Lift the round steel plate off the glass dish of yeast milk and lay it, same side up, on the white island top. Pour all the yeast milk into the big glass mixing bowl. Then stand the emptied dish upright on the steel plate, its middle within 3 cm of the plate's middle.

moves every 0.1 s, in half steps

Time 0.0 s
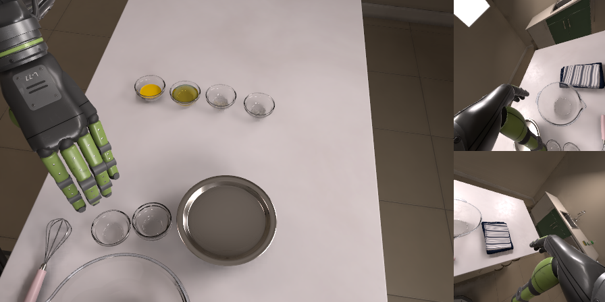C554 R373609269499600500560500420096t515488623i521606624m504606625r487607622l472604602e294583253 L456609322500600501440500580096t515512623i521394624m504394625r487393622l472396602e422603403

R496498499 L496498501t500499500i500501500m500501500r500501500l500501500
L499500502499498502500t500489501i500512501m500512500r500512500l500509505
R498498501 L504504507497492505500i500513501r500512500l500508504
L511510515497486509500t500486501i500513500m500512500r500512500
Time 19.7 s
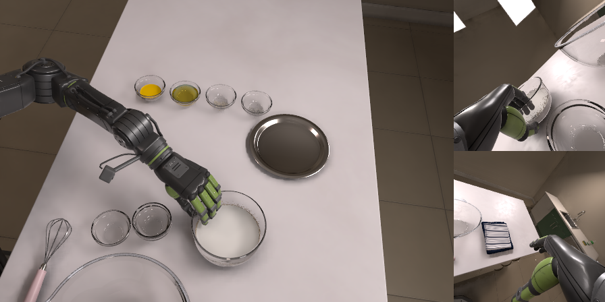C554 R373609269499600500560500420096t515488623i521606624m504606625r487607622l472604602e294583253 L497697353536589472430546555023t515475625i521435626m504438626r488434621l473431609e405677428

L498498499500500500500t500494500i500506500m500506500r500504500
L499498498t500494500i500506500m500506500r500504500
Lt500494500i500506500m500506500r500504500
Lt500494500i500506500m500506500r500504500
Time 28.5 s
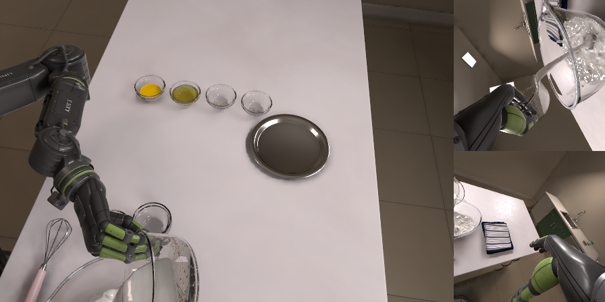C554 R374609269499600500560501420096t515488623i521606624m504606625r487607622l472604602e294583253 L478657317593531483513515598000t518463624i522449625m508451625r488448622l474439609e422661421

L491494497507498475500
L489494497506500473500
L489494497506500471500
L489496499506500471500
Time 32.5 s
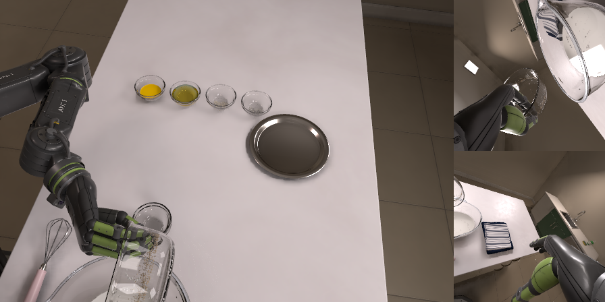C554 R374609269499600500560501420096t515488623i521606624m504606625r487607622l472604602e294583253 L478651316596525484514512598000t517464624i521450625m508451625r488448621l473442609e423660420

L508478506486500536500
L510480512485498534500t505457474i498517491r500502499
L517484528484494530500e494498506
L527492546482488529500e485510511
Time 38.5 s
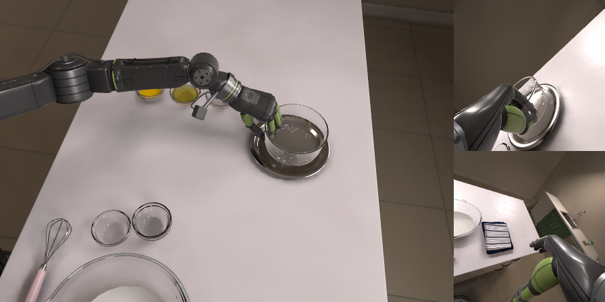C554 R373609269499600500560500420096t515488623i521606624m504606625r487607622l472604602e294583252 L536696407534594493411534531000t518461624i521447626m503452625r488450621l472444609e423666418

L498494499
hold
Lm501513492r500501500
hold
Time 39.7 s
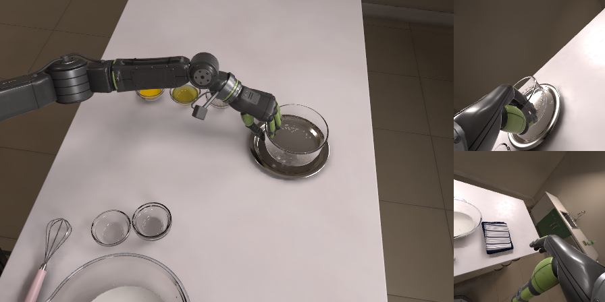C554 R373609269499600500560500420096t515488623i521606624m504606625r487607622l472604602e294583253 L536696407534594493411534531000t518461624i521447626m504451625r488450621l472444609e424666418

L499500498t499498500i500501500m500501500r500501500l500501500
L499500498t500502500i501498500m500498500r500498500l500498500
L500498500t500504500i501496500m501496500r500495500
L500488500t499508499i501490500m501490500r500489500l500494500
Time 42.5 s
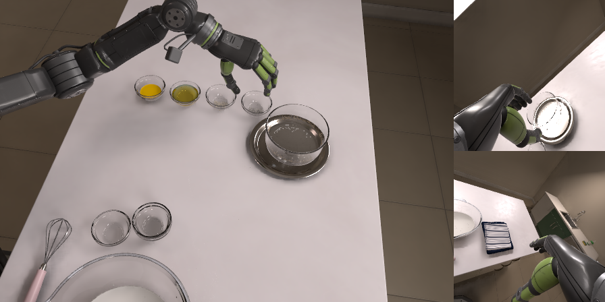C554 R373609269499600500560500420096t515488623i521606624m504606625r487607622l472604602e294583253 L524661410534594493411534531056t516489624i521418625m504418625r487418622l472416609e423664420

hold
hold
hold
hold
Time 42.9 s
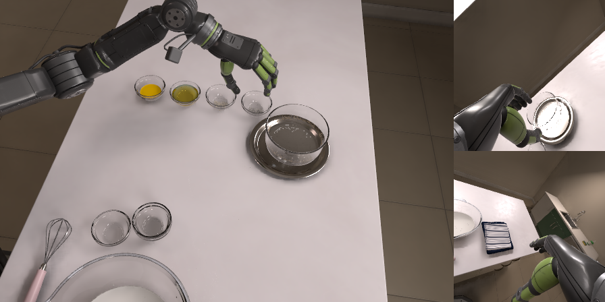C554 R373609269499600500560500420096t515488623i521606624m504606625r487607622l472604602e294583253 L524661410534594493411534531056t516489624i521418625m504418625r487418622l472416609e423664420

hold
hold
hold
hold
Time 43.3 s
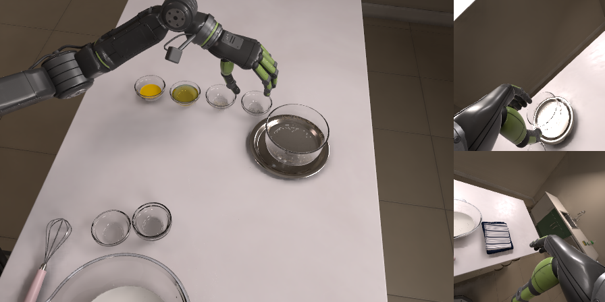C554 R373609269499600500560500420096t515488623i521606624m504606625r487607622l472604602e294583253 L524661410534594493411534531056t516489624i521418625m504418625r487418622l472416609e423664420

hold
hold
hold
hold
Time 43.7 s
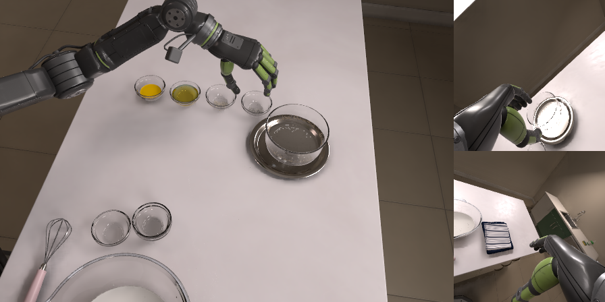C554 R373609269499600500560500420096t515488623i521606624m504606625r487607622l472604602e294583253 L524661410534594493411534531056t516489624i521418625m504418625r487418622l472416609e423664420

done
